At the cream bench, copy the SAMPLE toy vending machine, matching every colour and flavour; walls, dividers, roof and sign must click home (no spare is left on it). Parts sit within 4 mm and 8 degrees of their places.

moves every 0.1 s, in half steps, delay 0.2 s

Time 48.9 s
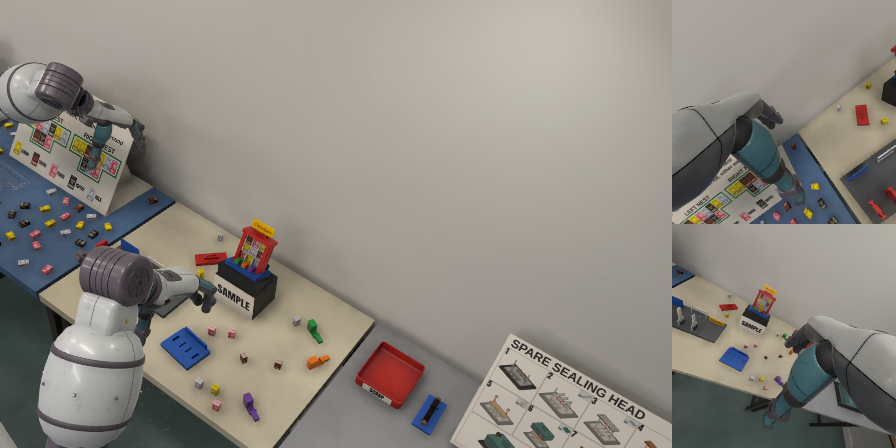C541 R463737438500600500566500575119t521486652i530630654m506630655e430765343 L402746575500600499435500424119t521514652i530370654m506370654e303752610

hold
R500498500 L500496500
R500490500e503494503 L500490500e500492497
R499480499e505488506 L499480499e499482496
R499470499e504478504 L499470499e499472496
R499464499e504470504 L499462499e500466494
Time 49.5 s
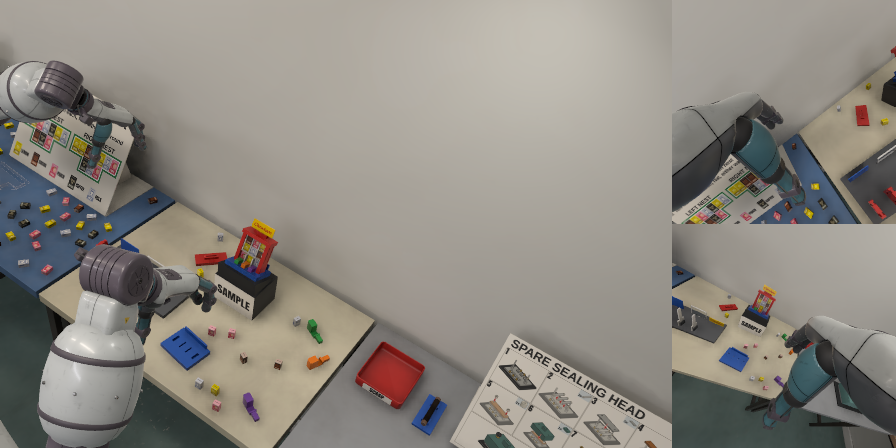C541 R463734438500600500566500575119t521486652i530630654m506630655e431764344 L402744575500600499434500424119t521514652i530370654m506370654e303750609

R500454500e505460506 L500452500e502460493
R500446500e505454506 L500446500501500499500e502456493
R500446500501500499500e506452503 L500446500e502454493
R500456500e501460501 L500456500e500462494
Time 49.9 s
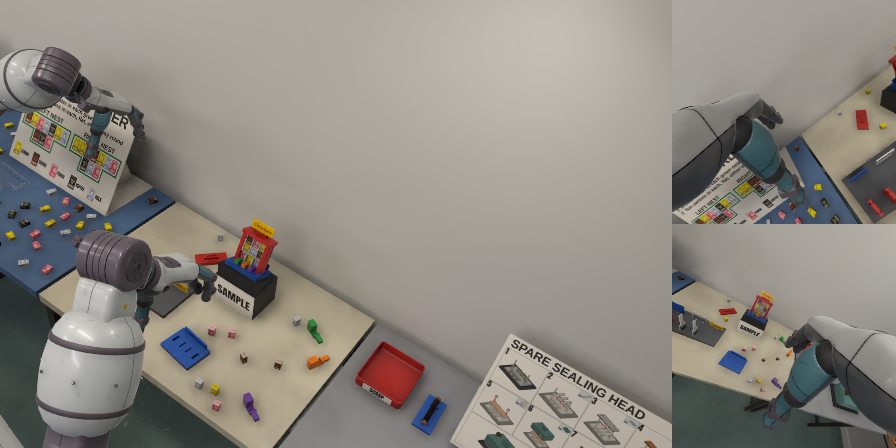C541 R463725438500600500566500575119t521486652i530630654m506630655e432755345 L402734575501600500434500424119t521514652i530370654m506370654e303741608

R500462500e501464501 L500462500e500464494
R500462500e501464501 L500462500e497464494
R500460500e501460501 L500458500e497462494
R500456500e501458501 L500456500e499460493
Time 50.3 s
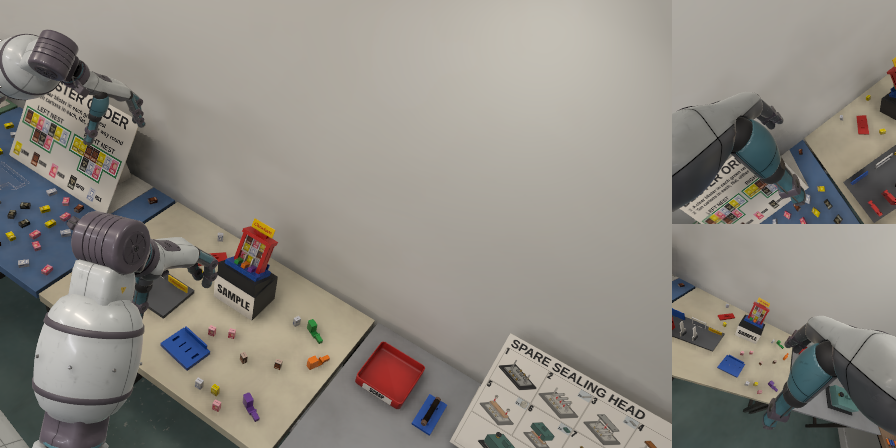C541 R463716438500600501566499575119t521486652i530630654m506630655e432747345 L402725575501600500434500425119t521514652i530370654m506370654e303733607

R499454499e501454501 L500454500e499458493
R499454499e500454500 L500452500e499456493
R500452500e500454500 L499452499e499456493
R500452500e500452500 L499452499e499458493
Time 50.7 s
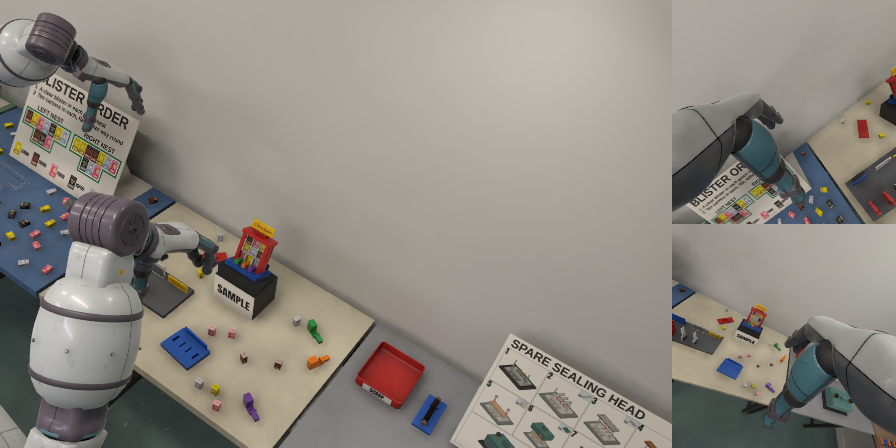C541 R463706438500600501566499575119t521486652i530630654m506630655e433738346 L402715575501600500434501424119t521514652i530370654m506370654e303724605

R500454500e500456500 L500454500e499460493
R500458500e499460499 L500458500e497462491
R499452499e499454499 L500452500501500499500e499458490
R499454499e497456497 L500452500e496458490
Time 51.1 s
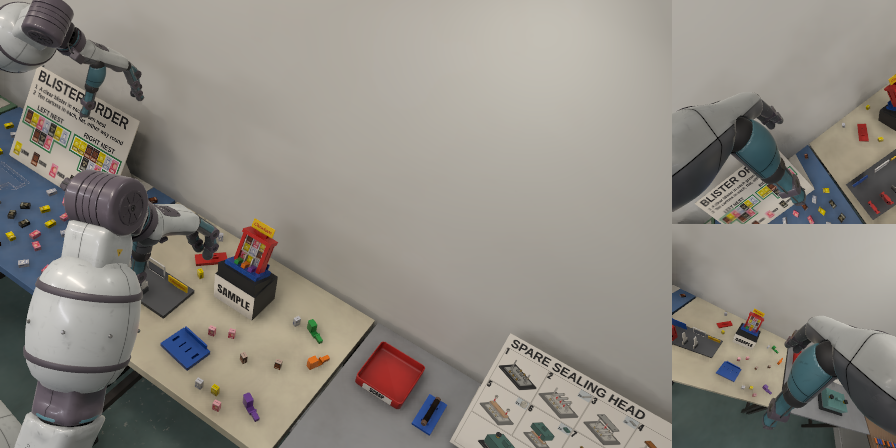C541 R463696438500600501566499575119t521486652i530630654m506630655e433728346 L402705575501600500434500425119t521514652i530370654m506370654e303716604

R499456499501500499500e497458497 L499456499e496458490
R500462500e496462496 L499460499e496462490
R500460500e497460497 L500460500e498464489
R500460500e497458497 L500458500e496462487
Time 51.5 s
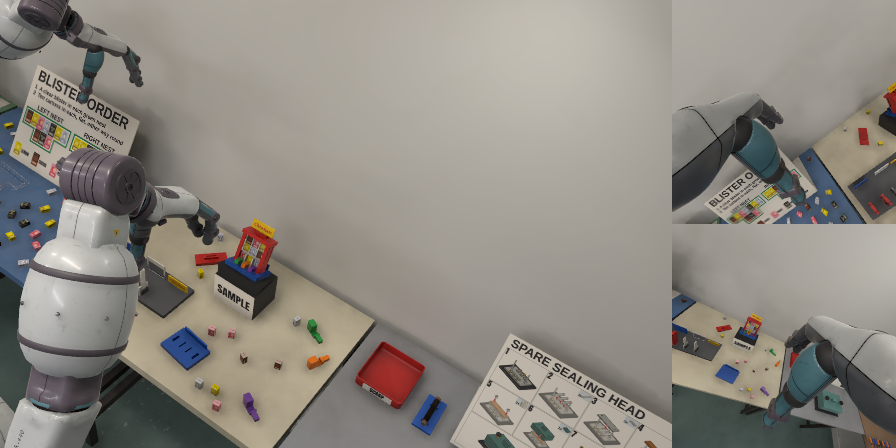C541 R463687437501600501566499575119t521486652i530630654m506630655e432719345 L401696575501600501434501425119t521514652i530370654m506370654e302707602

R499460499e496458496 L501460499e493462487
R499462499e495458494 L500462497e492464486
R500462500e493458496 L499464499e491464484
R500464500e492458494 L500464500e489464480
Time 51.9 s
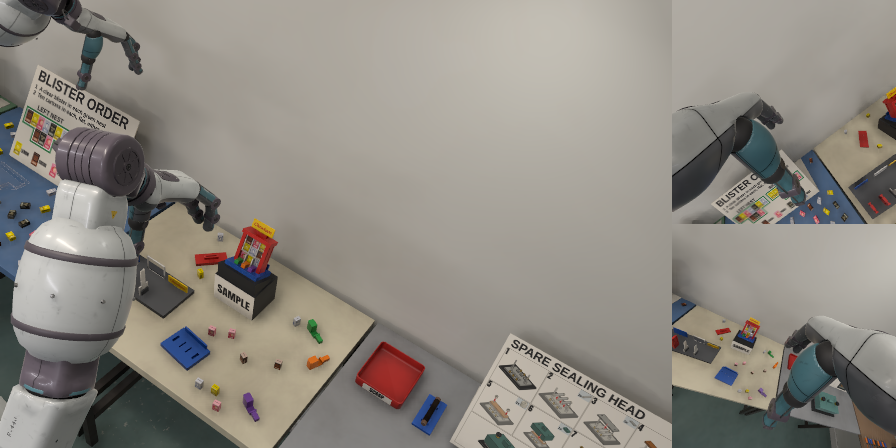C541 R462679437501600501566499575119t521486652i530630654m506630655e431710344 L401687575501600501434501425119t521514652i530370654m506370654e301699599

R501466501e490456493 L501468501e487466477
R501474501e488458490 L501476501e482470475
R501484501499500501500e490468493 L501488501499500501500e488484478
R503494503e496484498 L503498503e498500483
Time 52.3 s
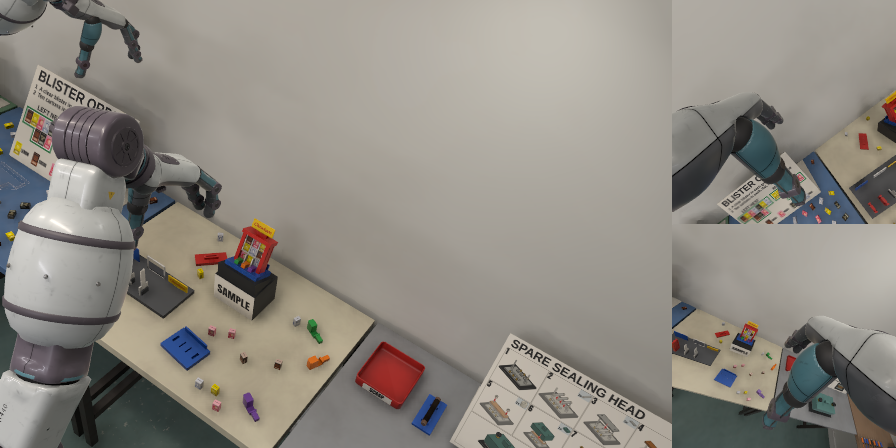C541 R463671438500600501566499575119t521486652i530630654m506630655e429700342 L402680575501600501434501425119t521514652i530370654m506370654e298692594

R504504504499500501500e501496501 L504510504499500501500e506514492
Re503502503
hold
hold
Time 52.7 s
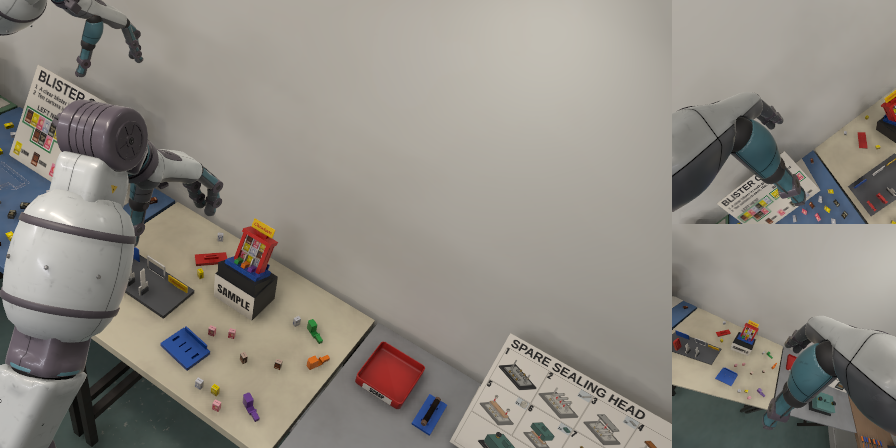C541 R463672438499600499566501575119t521486652i530630654m506630655e429698342 L402682576500600499434499425119t521514652i530370654m506370654e298693592

hold
hold
Li498500500m500512500
Li495500500m500542491
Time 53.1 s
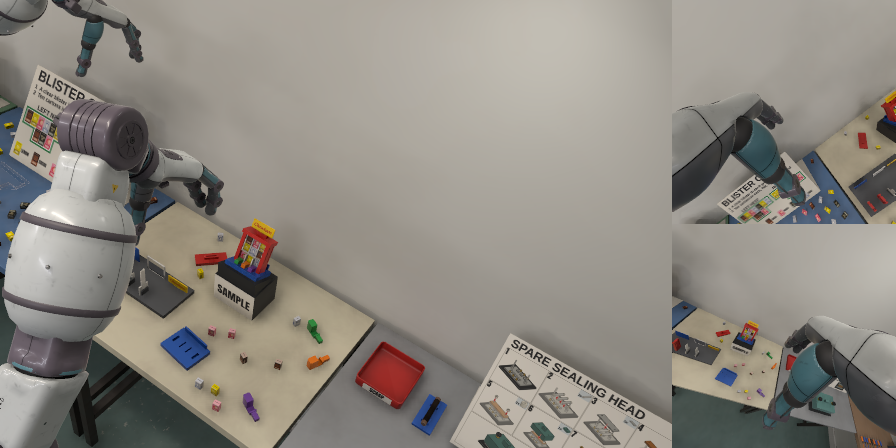C541 R463671438499600500566501575119t521486652i530630654m506630655e429698342 L402681575500600499434500425119t521514652i530370654m506370654e299693592

Li493500499m501567464
Li494500499m502559446
Lm501531455
Lm500506476
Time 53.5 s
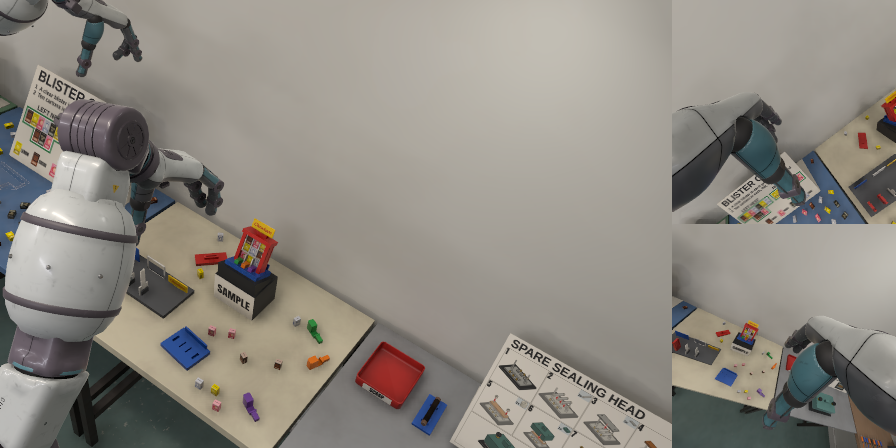C541 R463671438499600500566501575119t521486652i530630654m506630655e429698342 L402681576500600499434500425089t521514652i524371653m507437621e299693592

Lm501501489
Lm501501494
hold
Ri499500500m500492500
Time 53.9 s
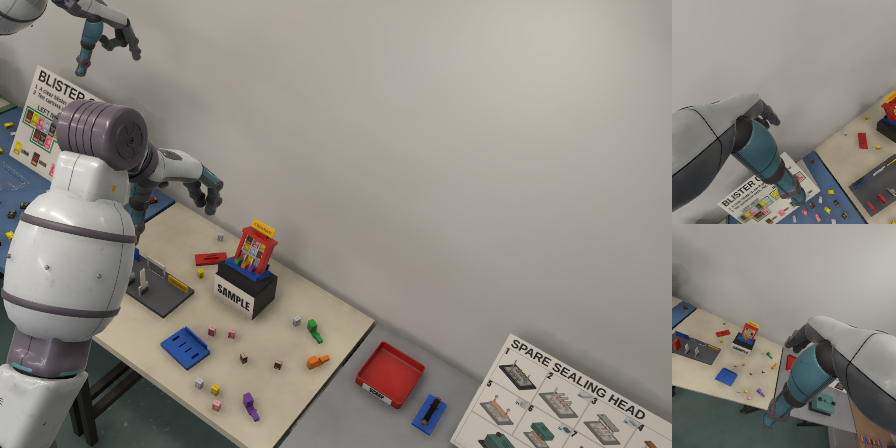C541 R463671438499600500566501575119t521486652i530630654m506630655e429698342 L402681575500600499434500425086t521514652i522371653m508445594e299693592

Ri496500500m500468494
Ri493500499m501438471
Ri493500499m502437445
hold
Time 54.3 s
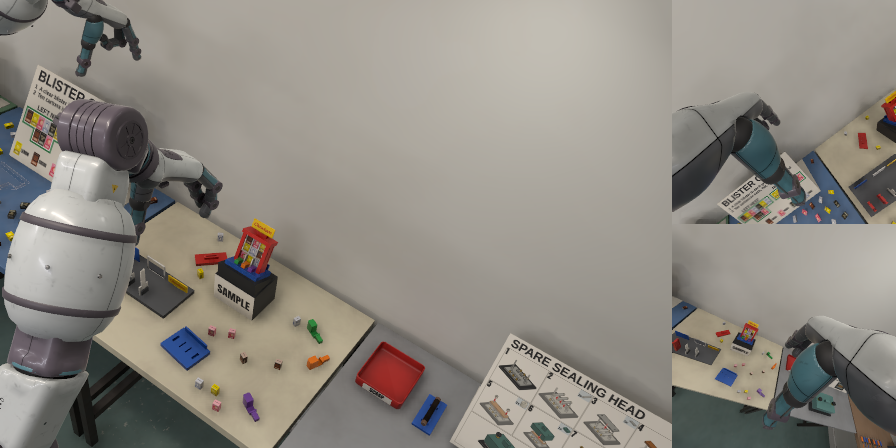C541 R463671438499600500566500575105t521486652i526629653m506594646e429698342 L402681575500600499434500425085t521514652i522371653m509446593e299693592

hold
Rm501497491
Rm501499493
Rt500501500i500493502 Lt500499500i500507502
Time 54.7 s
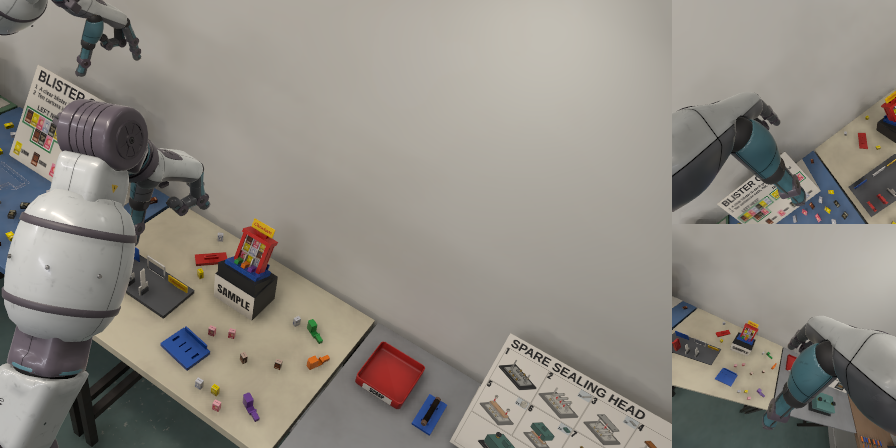C541 R463671438499600500566500575085t521486652i522629653m508555598e429698342 L402681575500600499434500425085t521514652i522371653m509446593e299693592

R500506508t500504501i500489502 L491506505t500496501i500512502e481492506
R498518518t500507501i500487501 L480514511t500493501i500514501e458482517
R496536537t500509501i500488500 L458526526t500491501i500512500e421470530
R497552555t500511501i500489500 L439540535t500489500i500510500e390462538
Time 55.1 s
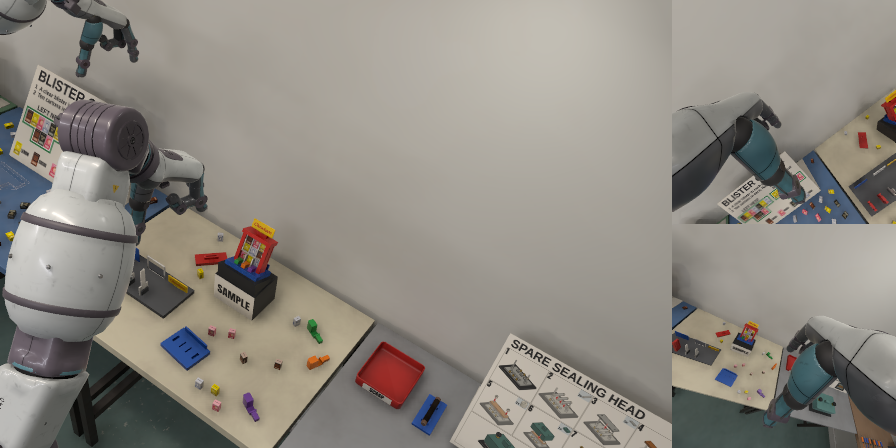C541 R463673440499600500566500575076t522490653i522618655m509555593e429698342 L400682576500600500434500425075t522510653i522383655m509446593e294691594

R495566571t500511500i500490500 L421550547t499489500i499510500e362458537
R495578582500500497500t500511500i500489500 L409558552t500489500i500511500e360484527
R493584586t500511500i500489500 L405562554t500489500i500511500e368518514
R496584586t500511500i500489500 L409562552t500489500i500511500e378534505
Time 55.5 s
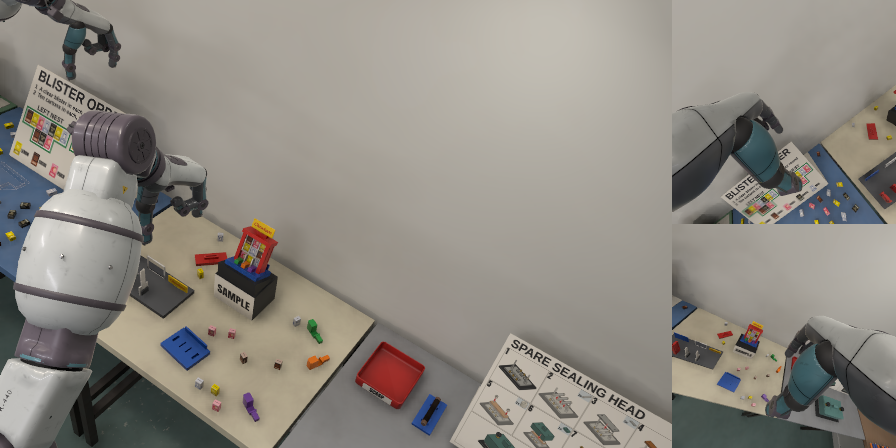C541 R462686454500600499566501575055t522504653i522604654m509554593e429696342 L385692585500600501434501425055t521496653i521396654m509446593e269685600

R498570574t500511500i500489500 L422552546t500489500i500511500
R498558559t500510500i501489500 L435544536t500489500i501511500
R498550551t500510500i501490500 L445536529t500489500i501510500
R500548550t500510500i501496500 L448534529t500490500i501504500
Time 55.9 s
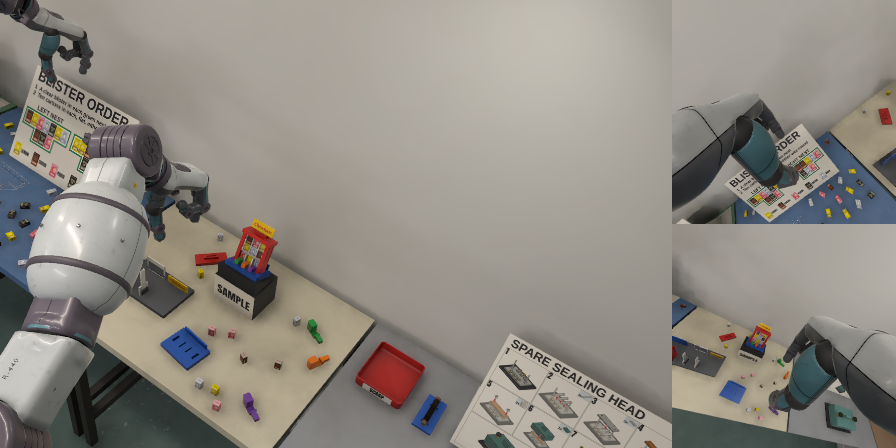C541 R461702469500600498566501575035t522517653i522590655m509554593e430678340 L368704594501600500434501425035t521483653i522410654m509446593e246691600

R500550552t500510500i500496500 L444538534t500490500i500503500
R497552558t500502500i500499500 L441542536t500501500i500501500
R497556561i500501500 L439542538t500501500i499499500e418504483
R499558564t500501500i500499500 L437544538t500499500i500501500e414500479
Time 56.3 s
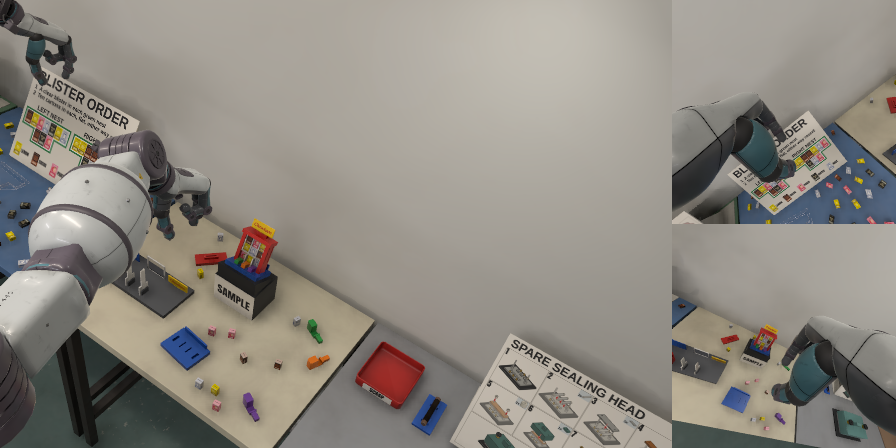C541 R461713480500600499566501575021t522528654i523584655m509554593e430648346 L356712601500600500434500425021t521472653i523415655m509446593e231694598

R498562565t500506500 L432546539t500495500e410500475
R496564566503498497500 L424550541t500494500e405498469
R495564568t500510498i501492498m500500499 L415556550t500495499i500504499e399494463
R495552556t501518495i502482495m500499496 L415556550t501486497i502515497m500500497e404496459
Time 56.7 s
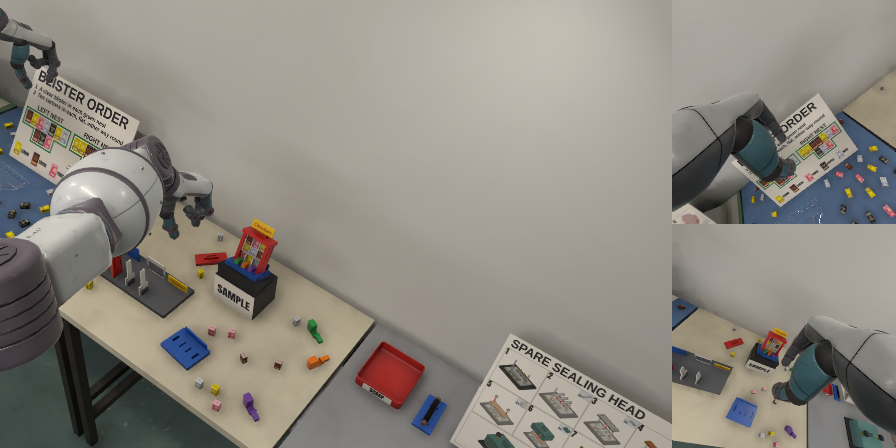C541 R460726493500600499566501576018t522531654i523584655m509554593e435635364 L342722609500600500434500425019t521470653i523416655m509446593e212694593

R496536539t500499500i500501501m499500500 L422552546t500499500i500500501m499500500
R501518521i499508502m500500501 L440538532t500497500i500501500m499500500
R501506507t499490503 L458526520t500506502i499492502m500500502
R501502499m500500501 L478514509500498500500t500503501
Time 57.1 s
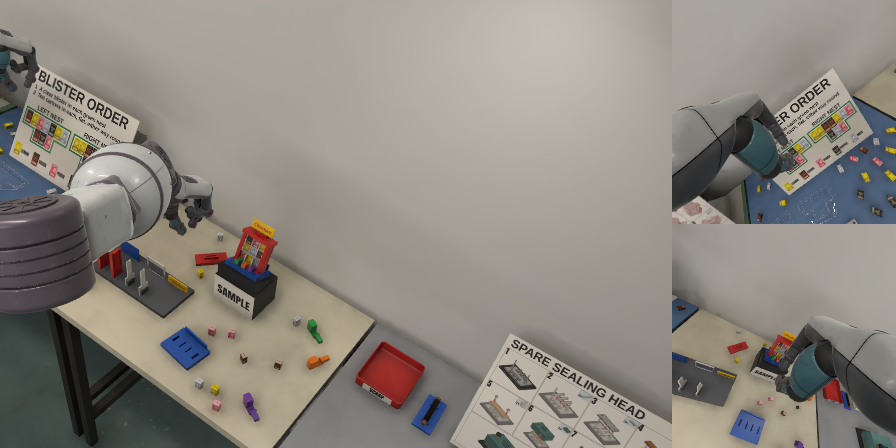C541 R459734502501600499565500576010t522536652i523580654m508554592e439632376 L326732619500600500434500425011t522464652i523421654m508446592e194692585

Rt500499500 L493506504
hold
hold
hold
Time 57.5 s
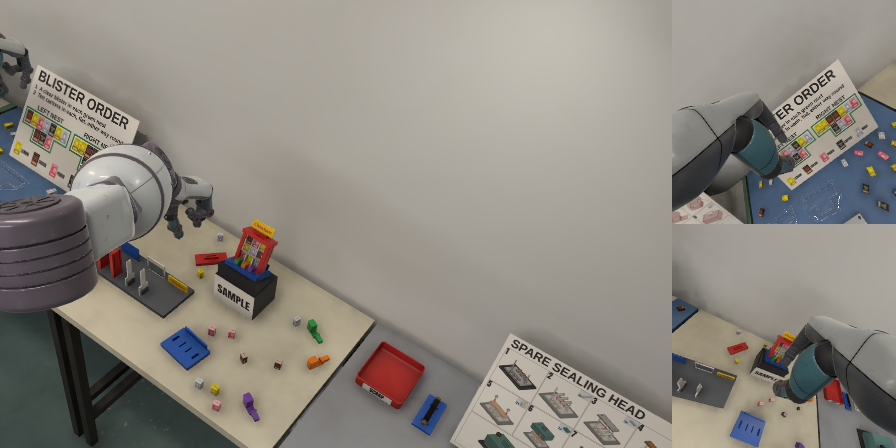C541 R459734502501600500565499576016t521532653i523583655m508554593e439633376 L323734620500600500435500424015t522467653i523417655m508446593e192692583

B500499500
B500497500
B501494501
B501491502
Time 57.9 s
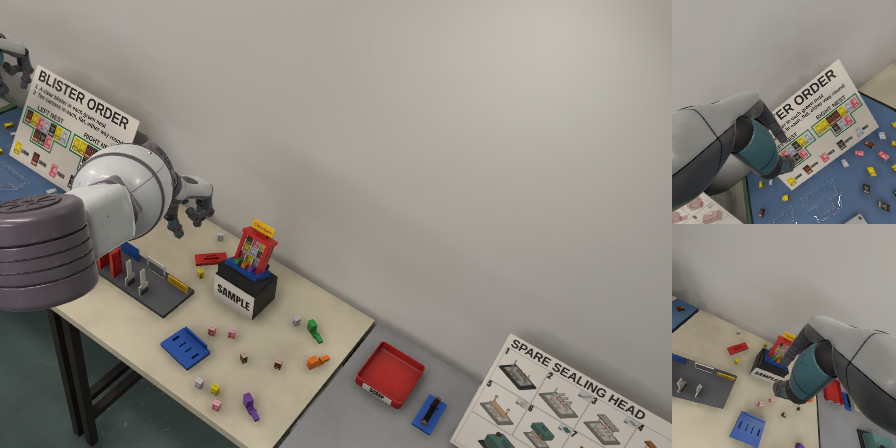C541 R459734502501600500565499576016t521532653i523583655m508554593e440633376 L323734620500600500435500424015t522467653i523417655m508446593e192692583

B502489502
B502486503
B502483503
B503480504
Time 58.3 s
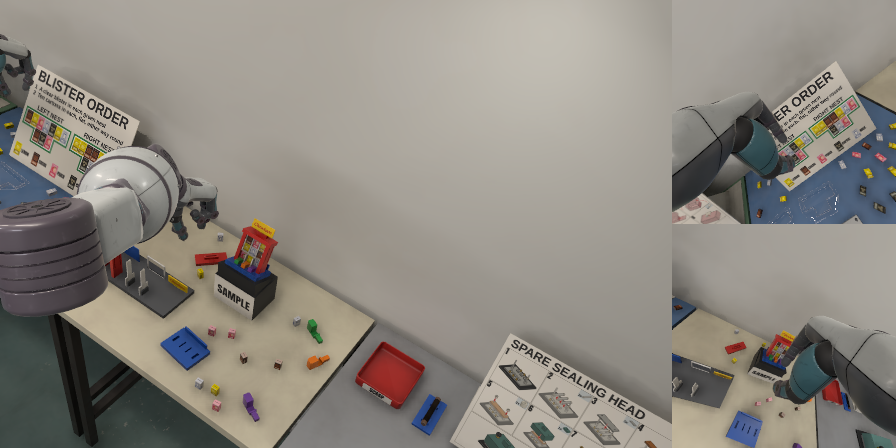C541 R463734501501600500565499576016t521532653i523583655m508554593e444633374 L326734617500600500435500424015t522467653i523417655m508446593e195692580

B503478504
B504475505
B504473505
B504471505
